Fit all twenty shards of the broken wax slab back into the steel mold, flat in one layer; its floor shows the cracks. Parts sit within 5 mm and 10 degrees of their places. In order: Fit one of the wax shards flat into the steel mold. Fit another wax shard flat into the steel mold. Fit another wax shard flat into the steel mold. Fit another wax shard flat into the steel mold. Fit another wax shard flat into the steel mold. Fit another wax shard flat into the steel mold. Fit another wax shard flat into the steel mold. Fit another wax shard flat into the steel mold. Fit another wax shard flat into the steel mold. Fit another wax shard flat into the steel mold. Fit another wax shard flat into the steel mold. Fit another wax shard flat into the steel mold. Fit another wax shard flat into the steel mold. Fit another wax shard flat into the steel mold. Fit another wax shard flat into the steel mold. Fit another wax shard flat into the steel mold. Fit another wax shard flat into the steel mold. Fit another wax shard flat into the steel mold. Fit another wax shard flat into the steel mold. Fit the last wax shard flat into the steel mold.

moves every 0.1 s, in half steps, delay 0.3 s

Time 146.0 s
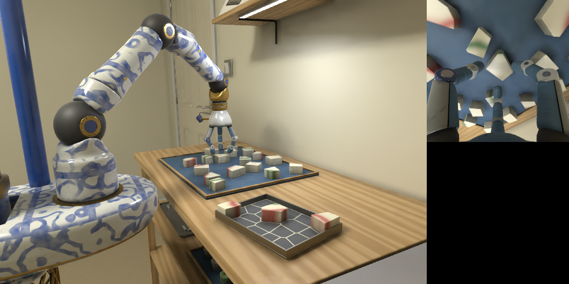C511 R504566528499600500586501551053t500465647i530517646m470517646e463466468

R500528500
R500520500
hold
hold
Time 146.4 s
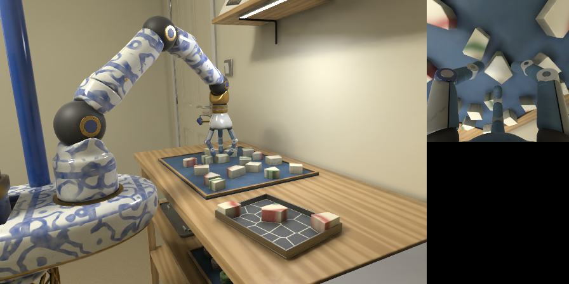C511 R505568528499600500586501551053t500465647i530517646m470517646e464467469

hold
Rt500505500i496498500m504498500
hold
Rt500505500m504498500
Rt500505500i496498500m504498500
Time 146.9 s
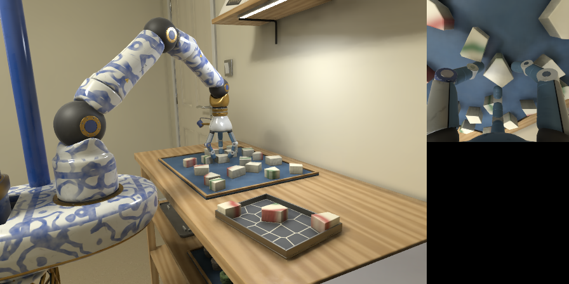C511 R505571528499600500586501551052t500466647i530517646m470517646e464468470

Rt500505500m504498500
Rt500501500i500500501m501500500
Rt500503498i495497498m505498498
Rt500506497i490494496m509495496
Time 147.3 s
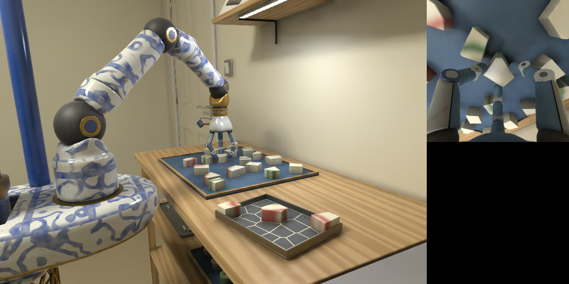C511 R505571528499600500586501551042t500472647i526515647m474515647e464468470

R500494500m508496497
R500482500
R500466498t500504499i491496497
R498452498
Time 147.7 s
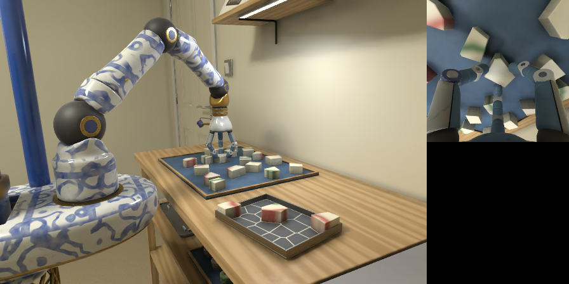C511 R505571528499600500586501551038t500474646i525514646m476513646e464468470

R501454488500502500500m507498498
R504470468500506500500
R510484436500514500500
R514484407500524500500
